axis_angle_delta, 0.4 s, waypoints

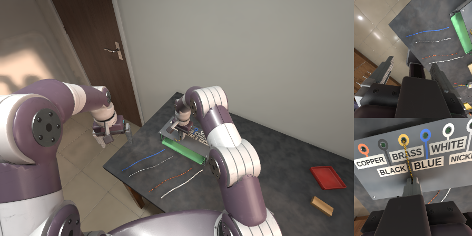R 536 -120 920, -1 0 -100, -66 -75 0, 3. L 420 162 1101, 0 0 -100, 0 -100 0, 94. Base. Camera 22 -12 1635, 67 -11 -74, -16 -99 0

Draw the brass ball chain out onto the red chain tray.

right position: 1.1 -1.0 3.2; rotation: 0.13 -0.99 0.01 2.8; gripper: 0.0
left position: 0.0 0.0 0.0; rotation: 0.10 -0.99 0.02 0.1
